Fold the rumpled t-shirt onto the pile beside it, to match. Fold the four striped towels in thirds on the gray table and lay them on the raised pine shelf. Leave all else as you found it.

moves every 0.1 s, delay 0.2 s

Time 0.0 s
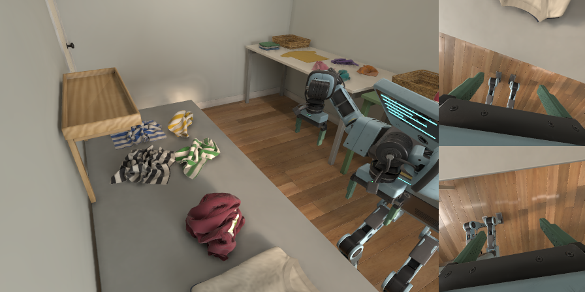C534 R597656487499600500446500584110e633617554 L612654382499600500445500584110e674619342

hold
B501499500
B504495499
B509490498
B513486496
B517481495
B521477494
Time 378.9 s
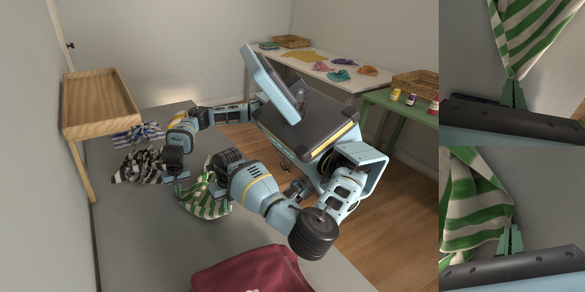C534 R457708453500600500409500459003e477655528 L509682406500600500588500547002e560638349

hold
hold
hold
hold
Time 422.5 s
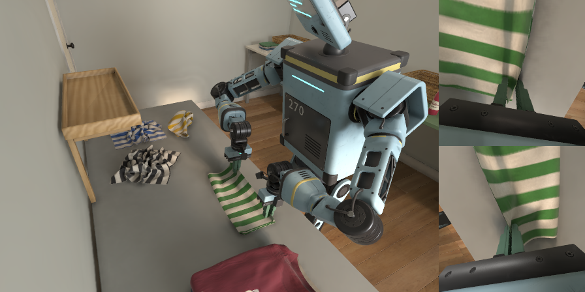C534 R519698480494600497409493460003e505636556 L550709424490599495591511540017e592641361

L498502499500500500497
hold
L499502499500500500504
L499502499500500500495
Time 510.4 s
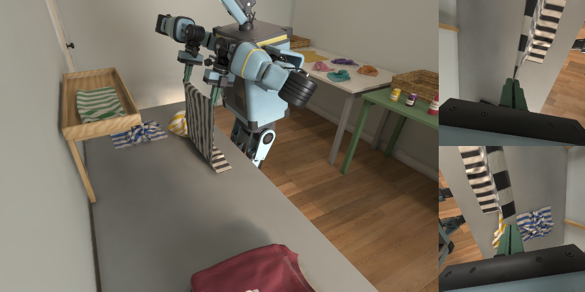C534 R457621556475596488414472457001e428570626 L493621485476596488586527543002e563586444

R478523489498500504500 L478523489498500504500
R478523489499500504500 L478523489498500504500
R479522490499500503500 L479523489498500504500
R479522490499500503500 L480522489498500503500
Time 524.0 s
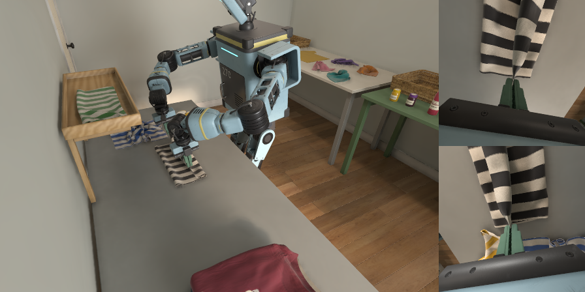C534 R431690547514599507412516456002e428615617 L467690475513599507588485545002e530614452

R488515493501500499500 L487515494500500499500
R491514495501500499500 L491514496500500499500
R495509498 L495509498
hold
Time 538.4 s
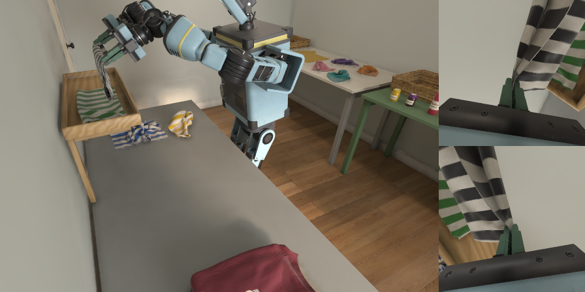C534 R368570529421546460459411479003e430566622 L403570461421546460541589521003e514573463

R460508480498500505500 L460508481498500505500e476507520
R463511481497500505500 L462511482498500505500
R467511483497500505500 L466511484497500505500
R476511487498500505500 L475511488497500505500
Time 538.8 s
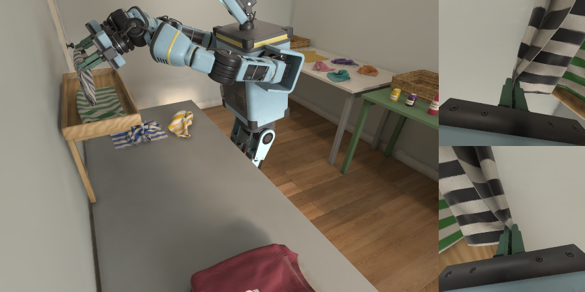C534 R351574521418540459464408482003e433571609 L386574453418540458536592519003e504576471

R485511491498500504500 L484511492498500505500
R493512496 L493512496
R499513499 L498513500500500500500
R501514501500500499500 L501514501
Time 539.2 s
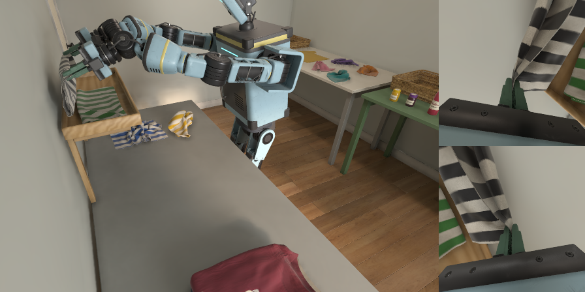C534 R344579517416535458469406485003e435577600 L378579449416534457530594516003e499580476

R502515501 L502514501501500499500
R502515501501500499500 L503514501501500499500
R503514501501500498500 L503514501501500498500
R505513502502500496500 L505513502502500496500
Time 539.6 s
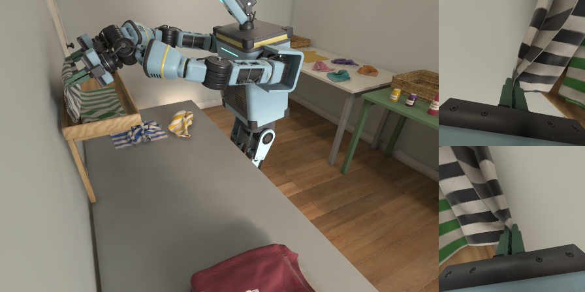C534 R344585517416536458468407484003e433579603 L379585450417536458532593517003e499583474

R507512504502500495500 L507512504503500495500
R510512506503500494500 L510512506503500494500
R512512507503500494500 L513513506503500493500
R515512507503500494500 L515512507503500493500
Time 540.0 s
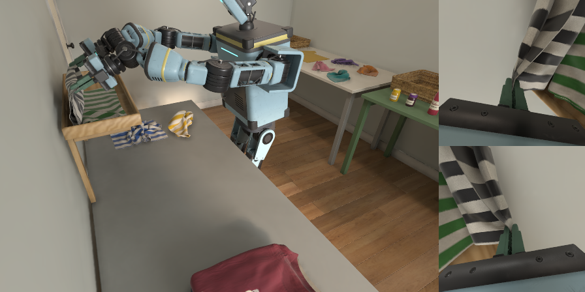C534 R347590519419543460461410481003e432580605 L382591451420543459538590520003e501584472

R516512508503500493500e496495513 L516512507503500494500e509497491
R515512508503500493500e497495511 L515512507503500494500
R514510508503500494500 L515510507503500494500
R514513507504500493500 L514512507503500493500
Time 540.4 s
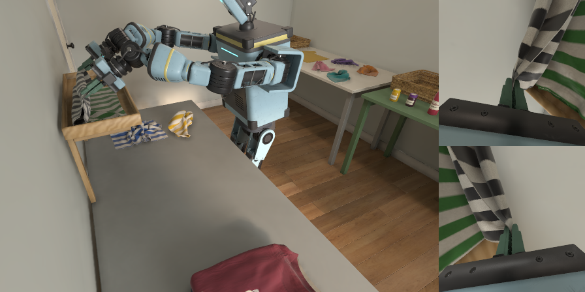C534 R354595522424552461453415477003e430579611 L388596454424552461546585524003e505584468

R513513507504500492500 L513512506504500492500
R513512507504500493500 L513512506504500492500
R513512507504500493500 L513512507504500492500
R512512507504500492500 L513512507503500492500
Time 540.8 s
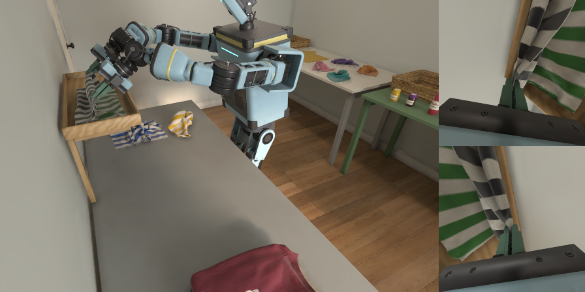C534 R360601525430561465445421472003e429579614 L394601457430562464555578528003e507584466

R512511506504500492500 L512512506503500493500
R511511506504500492500 L511512505504500493500
R511510505504500493500 L511511505504500492500
R510509505504500493500 L510509505504500492500
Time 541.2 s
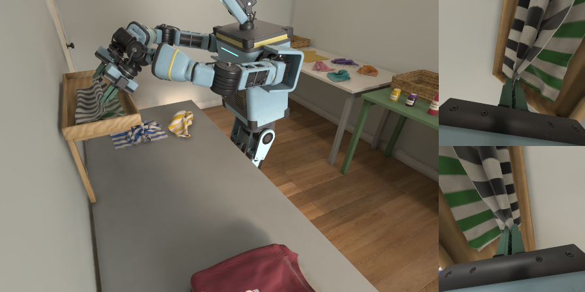C534 R365606528437571468437430468003e428579615 L399606460437571468563571532003e508584465

R509509504503501493500 L509508504503500493500
R508509504503501493500 L508508504503500494500
R508508504503500494500 L508508504503500494500
R507507504503500494500 L507507503503500493500
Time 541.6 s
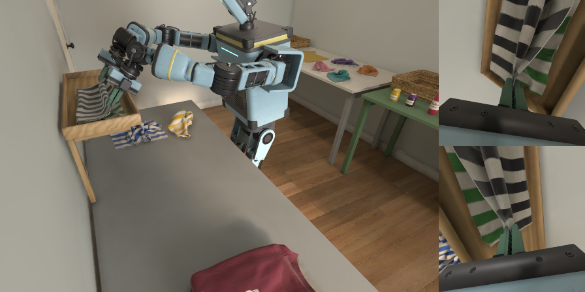C534 R369610530444578472430438465003e428580615 L403610462445578472570562536003e507585466

R506506504503500494500 L506506503503500493500
R504504502502500496500 L504504503
L502501501501500499500
hold
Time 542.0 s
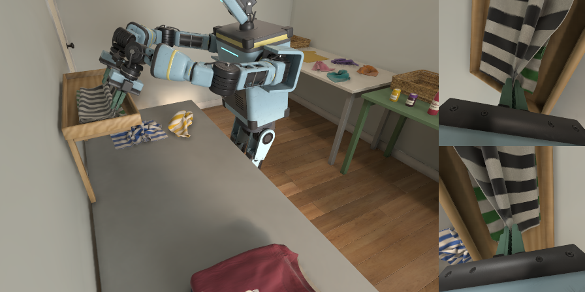C534 R371612531451583475425445463003e428580614 L406612463451584475575555538003e506585466

L500500499
hold
hold
R499500500 L500501500
L500501500
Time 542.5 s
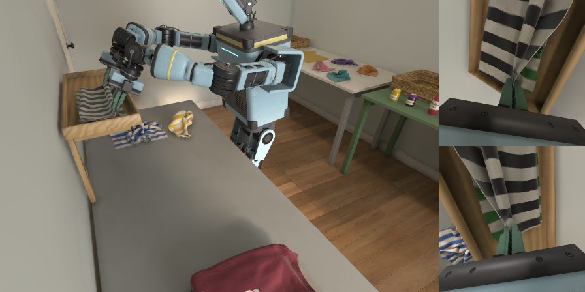C534 R371612531451583475425445463003e428580614 L406612463451584475575555538003e506585466

R499501500
hold
hold
hold
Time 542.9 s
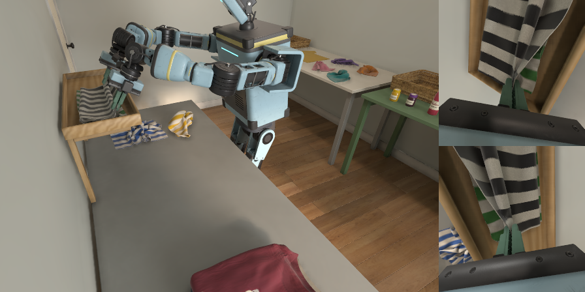C534 R371613531451583475425445463003e428581614 L406613463451584475575555538003e506585466

R501501501500500500510 L500501500500500500510
R501502501501500499507 L500502500500500500507
hold
R501501499500500500505 L500501500500500500506
R501501500500500500500
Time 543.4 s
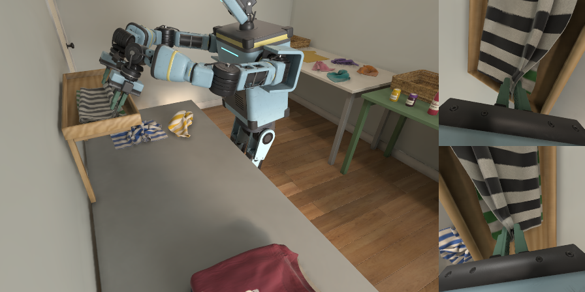C534 R371613531451584476425446462010e428581613 L406613463451584475575555538010e506585466

R502501501 L501500501500501499500
R503499502501500497500 L503499502501501497500
R505498503503500495500 L506498503502500495500
R508496504503500494500 L508497505503500494500
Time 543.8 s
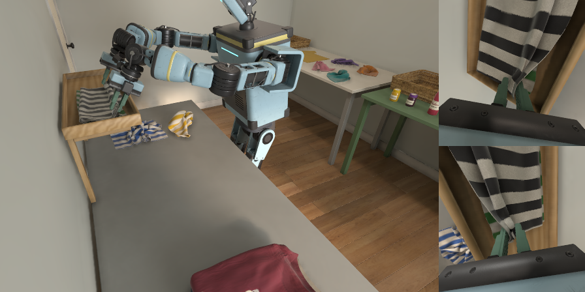C534 R372613532453585476424447462016e428581614 L406613464453585476576553538017e506585466

R511495504503500494503 L510496505503500494500
R511494505503500493500 L511494505503500494500
R510493505503500494500 L510491505503500494504
R508489504503500496500 L508488504502500495500
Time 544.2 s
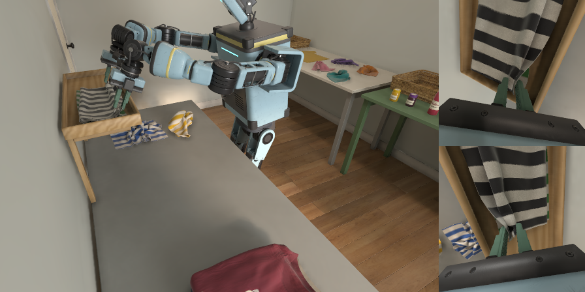C534 R376611533461590480420456460019e429579612 L411612466460590480580544540017e506583467

R506485504502500497503 L507486503501500497505
R506482504501500497500e503487499 L507483503501500497500e501487503
R507480504501500498503 L508480504
R510479505 L510479506501500499500
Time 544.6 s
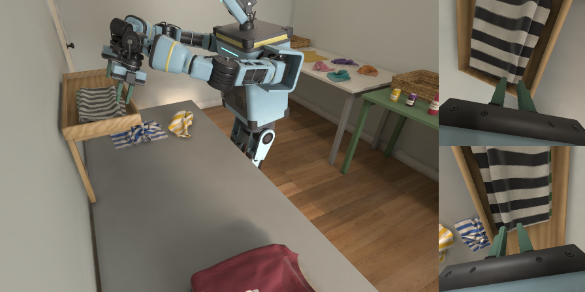C534 R379605535466592483418462458022e430575611 L414606467466592482583539541022e505579469

R514480506500500500503 L514480506501500499505
R518481509 L518481508500500500500
R522481511 L522481511500500500503
R526481513 L526481512
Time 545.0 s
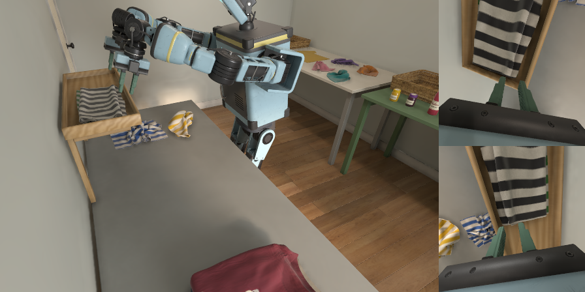C534 R385597538466593483417462458028e431570615 L419597470466593483583538541027e508575467

R526482514 L527481513
R517488509 L518489508
R506497503500500499503
L499501500
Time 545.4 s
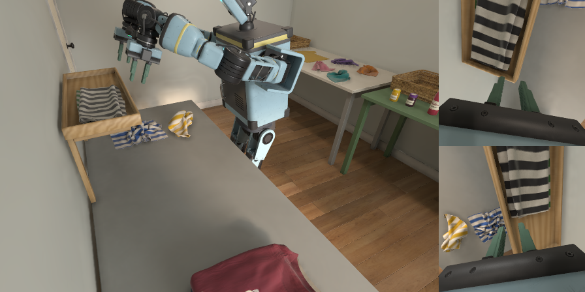C534 R395590543466593483418462458028e430567622 L430590475466593483583538542030e514572463

hold
R500499500
hold
hold
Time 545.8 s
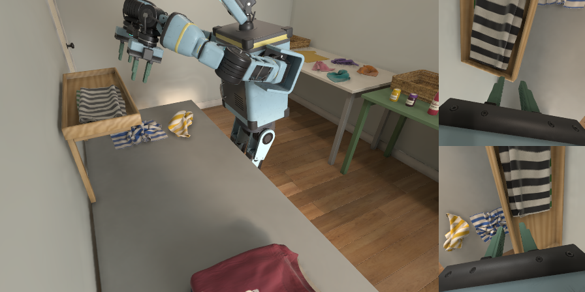C534 R395590543467593483417463458031e430567622 L429590475467593483583537542030e514572463

hold
hold
hold
hold
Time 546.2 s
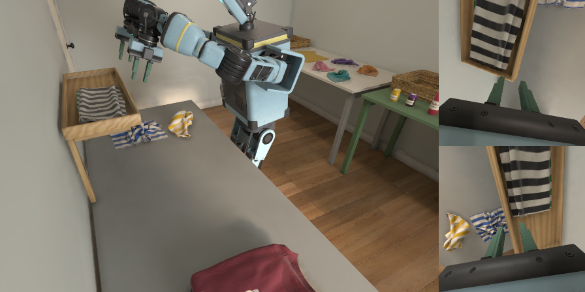C534 R395590543467593483417463458031e430567622 L429590475467593483583537542030e514572464

R501499499 L500499500
L500499500
hold
hold
R507504515501500498500e498498516 L511504510500500498500e505498497
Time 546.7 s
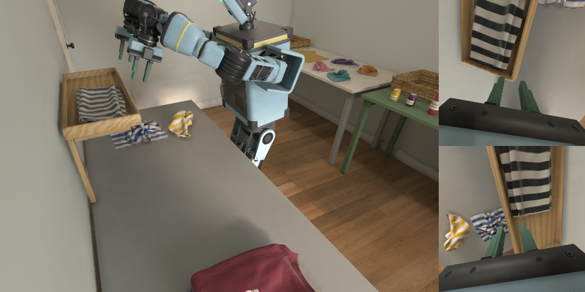C534 R395590543467593483417463458031e430567621 L429590475467593483583537542030e514572464

R515508530502500497503 L521508520501500497503
R518510538502500496500 L525509526502500496500
R518512537502500495500 L524512527502500495500
R516513535502501495500 L522513525502499495500
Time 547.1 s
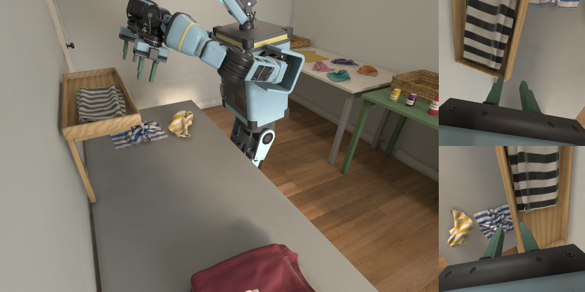C534 R400592553470594485416467457034e428568632 L436592482470594485584534542033e516572462

R516515535503500496500 L521514524502499495500e504499497
R516516536503500496500 L520516525503500495500e504498498
R516516537502500495503 L520516527503500496503
R515516536502500495500 L519516528502500496500
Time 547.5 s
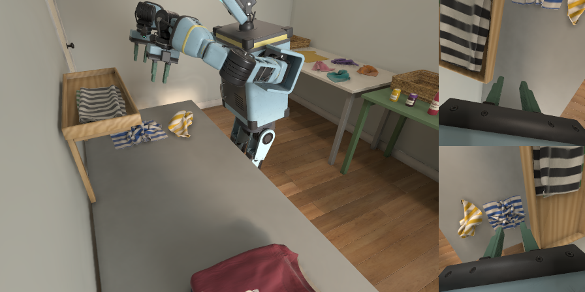C534 R407599568476596489414473456034e426572646 L445599493477596487586527544033e517573460

R514519536503500495500 L518519527502500495500
R513519536502500496500 L516520527502500495500
R513519536502500496500e508510535 L515519527502500496500
R514521537502500496500e510510535 L515521529502501496500
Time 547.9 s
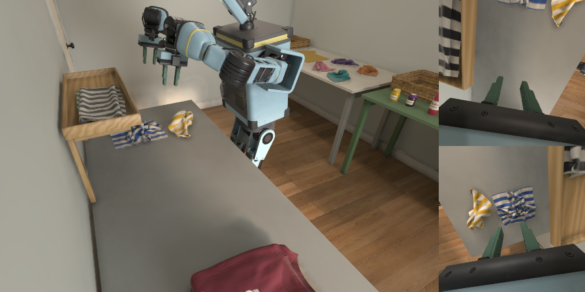C534 R413606584482598491413480456037e428577661 L453606505482598490587520545036e516575461

R514523536502500496500 L515523529502500496500
R512526536502500496500 L514525529502500496500
R511526537502500496500 L513527529502500497500
R512528538502500496500 L512529531502500497500e487509509
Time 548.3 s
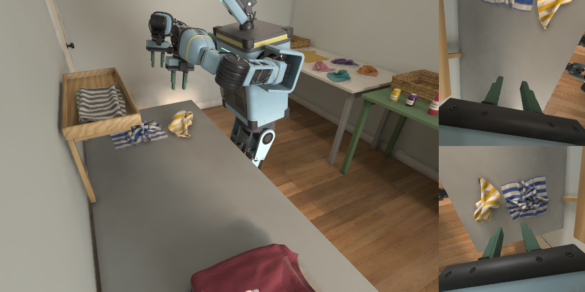C534 R419616599487599494412485455037e432583676 L459616518488599493588514545036e511579463

R512529537502500496503 L511530531502500496503
R511531537502500496500 L510530532502500496500
R510532537502500496500 L509532532502500496500
R510533537502500496500 L509534532502500496500
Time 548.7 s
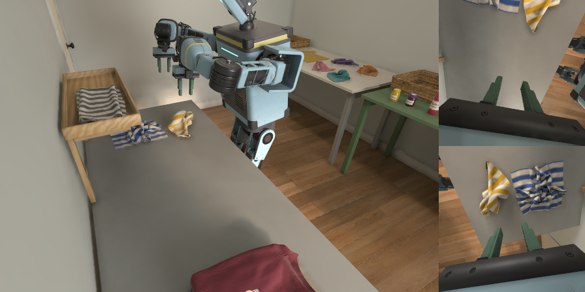C534 R423629616492600496411492455040e441590691 L463629531493600495589508545039e505584468

R510535538502500496500 L508535533502500496500
R510536538502500497500 L507536533502500497500
R509534535502500497500 L506534531502500497500
R506521522 L504522520
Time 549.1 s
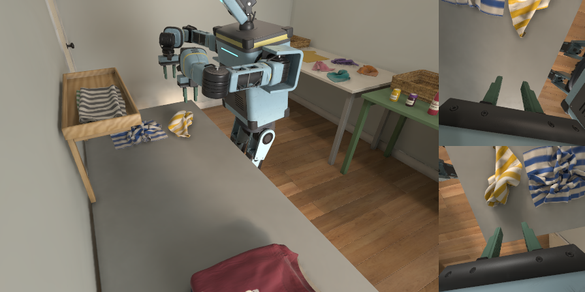C534 R427644632498600499411498455040e454595704 L466644545498600498589502545039e497593476

R502508507501500499500
L500500499501500500500
hold
L500500500
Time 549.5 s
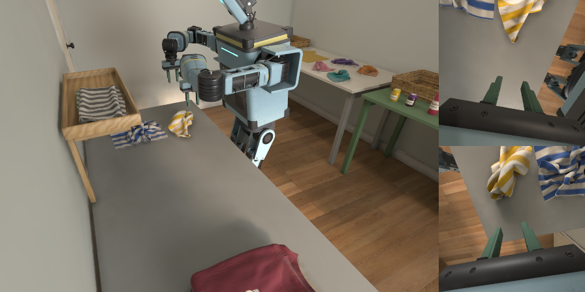C534 R429650637500600501411500455040e458596708 L467650550500600499589500545039e494596479

hold
R500500501
hold
hold
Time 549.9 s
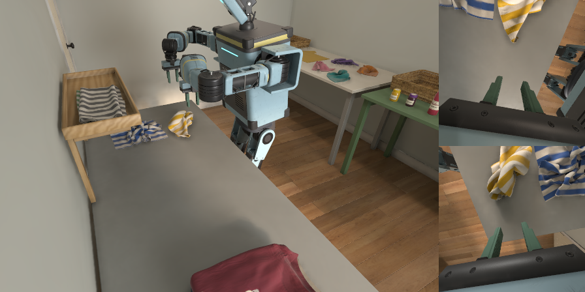C534 R429650638500600501411500455040e458596708 L467650551500600500589500545039e494597479

L493517508500500500505
L486534517500500500509e489516518
R499500501 L484541520
L485539519500500501505
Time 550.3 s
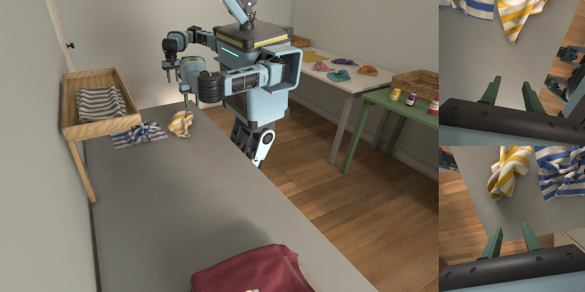C534 R429650638500600501411500455040e458596708 L464657554500600500589500545048e492600483

L487538517
L488537515501500501504
L490536513
L491535511500501500505
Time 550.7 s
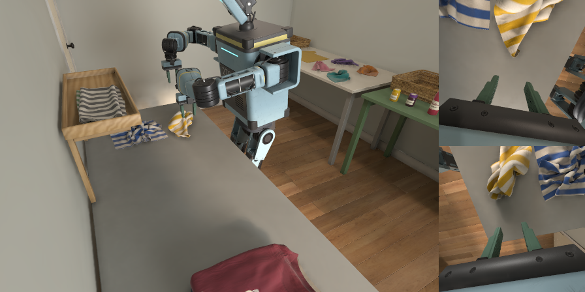C534 R429650638500600501411500455040e459596708 L458674561500600500589500545057e488610491

L493533510
L495532508
L497531506e500514510
L498530504e501513509
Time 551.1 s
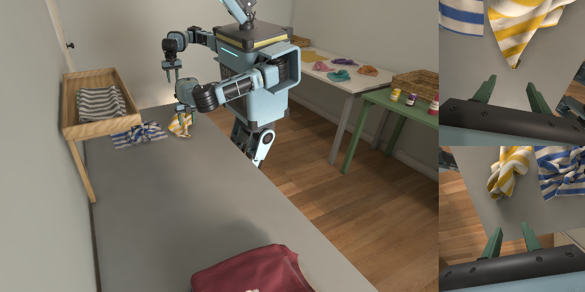C534 R429650638500600501411500455040e459596708 L455689565500600500590500545062e488618498

L498529504e502514509
L498528504
L499527502
L499524501
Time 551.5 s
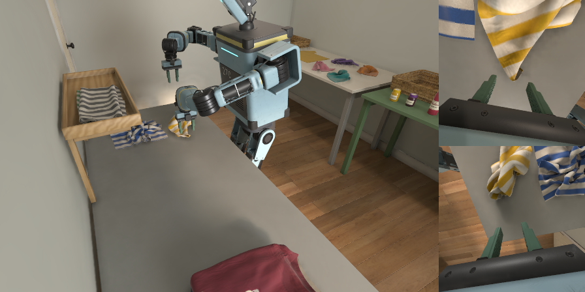C534 R429650638500600501411500455040e459596708 L454701567500600500590500544062e488624502

L500515501
hold
hold
hold
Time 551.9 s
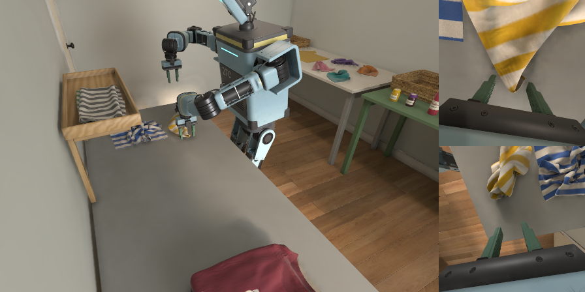C534 R429650638500600501411500455040e459596708 L454708567500600500590500544062e489628504

L499500499500499500484
hold
L500500500
hold
L500500500500501500485
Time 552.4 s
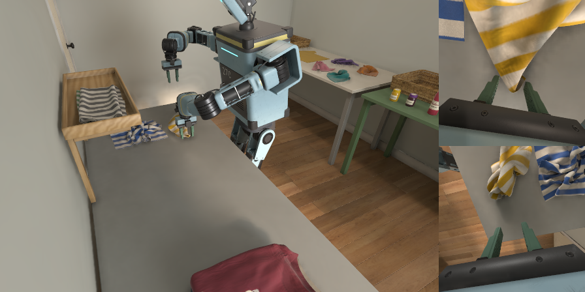C534 R429650638500600501411500455040e459596708 L454708567500600500589500545046e489628504

L500500500
L500500500500500500497
L500500500500500500490
hold
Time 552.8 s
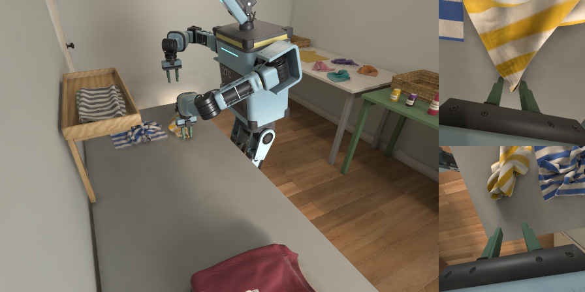C534 R429650638500600501411500455040e459596708 L454708567500600500590500545029e489628504

L500500500500500500490
L500500500500500500490
L500500500500500500504
hold
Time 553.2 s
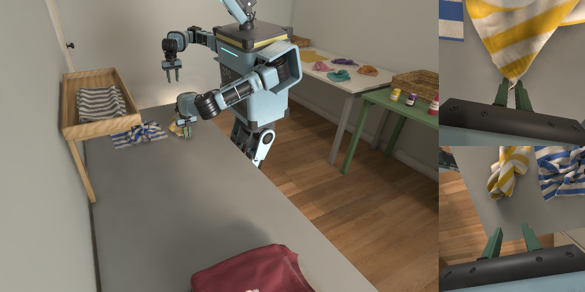C534 R429650638500600501411500455040e459596708 L454708567500600500590500545012e489628504

L500500500500500500493
L500500500500500500492
hold
L500500500500500500495
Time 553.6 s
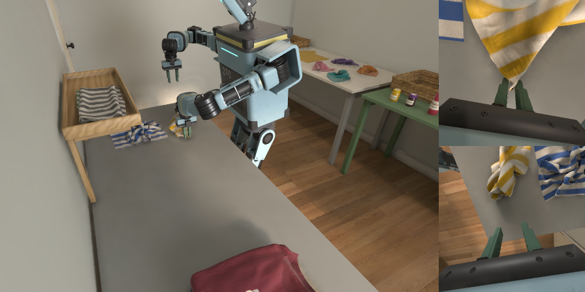C534 R429650638500600501411500455040e459596708 L454708567500600500590500545004e489628504

hold
hold
hold
hold
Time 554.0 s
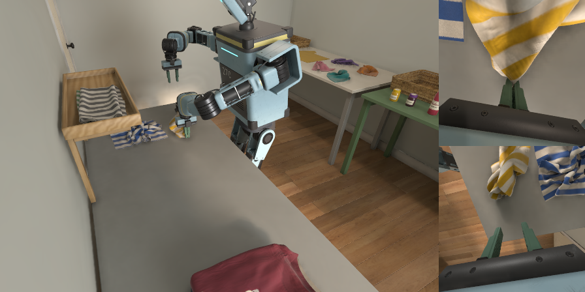C534 R429650638500600501411500455040e459596708 L454708567500600500590500545003e489628504

R499500499498500499500 L500487499
R499499498497500499503 L500475498
R499498497497500498500 L500469497500499500500
R499498497497500498500 L502470496e497482490
R499498497496500498500 L502468495e497480489
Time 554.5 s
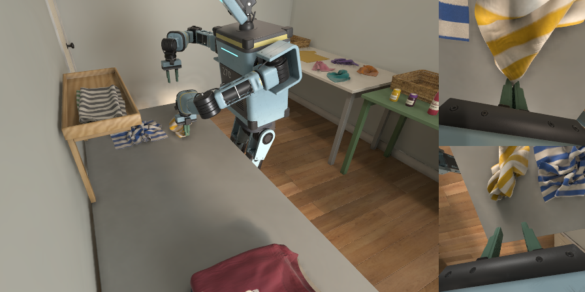C534 R428650637501600498411500455043e459596708 L454701567500600500589500545003e488624501

R499497497496500498500 L502467495e498481488
R499497496496500499500 L503467494e499482488
R499498496497500499503 L503466493500500500500e500481488
R499498496497500498500 L503464493e501480488
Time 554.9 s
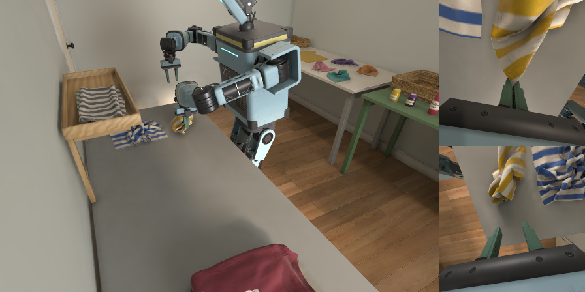C534 R428648636504600492411500455043e460596709 L455687565500600500589500545003e487616496

R500498495496500498500 L503464492e501480489
R500497494495500497500 L504463491499500501500e501479488
R500496493493500496500 L504462490499500502500e502478488
R501496490492500496500 L505460488499500502500e504476487
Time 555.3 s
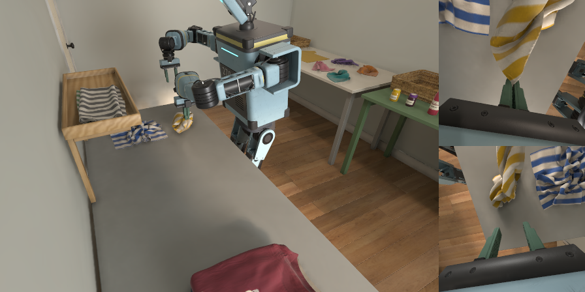C534 R428647634506599487411500455046e460596709 L456672562499600500589501545003e488607491

R501495489492500497503 L506458486499500502500
R502496487493500496500 L507457485498500502500
R502496486493500496500 L507456483498500502500
R502496485492500496500 L507455482498500503500
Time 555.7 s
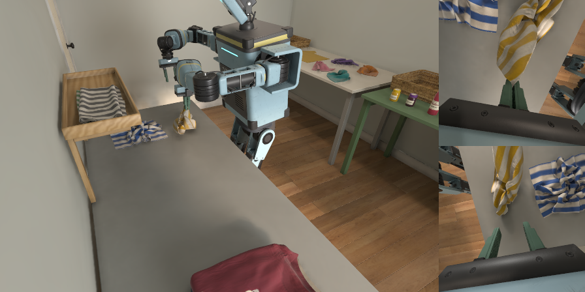C534 R428646630512596476411500455049e460595709 L459654556495600499589505545003e490596485

R503495485492500496500 L508456482499500503500
R504496484492500496500 L509457482499500503500
R504496483492500496500 L508457481498500502500e513473486
R505497483492500496500 L508459482498500502500e514473488
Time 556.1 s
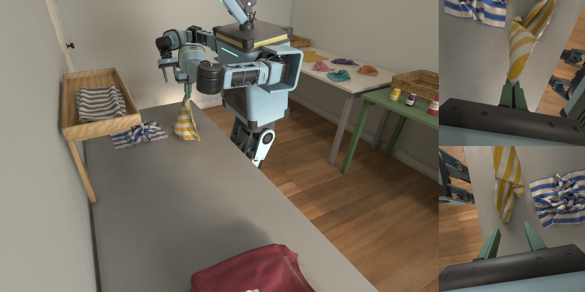C534 R429644623518592465411500455049e458596708 L462635549491600497589510545003e495586479

R505498484493500497500 L508460483498500503500
R505498484493500497500 L508461483498500503500e516474490
R506499483492500496500 L507464483498500503500e520468490
R506499482492501496500 L507464484498500503500e521469491
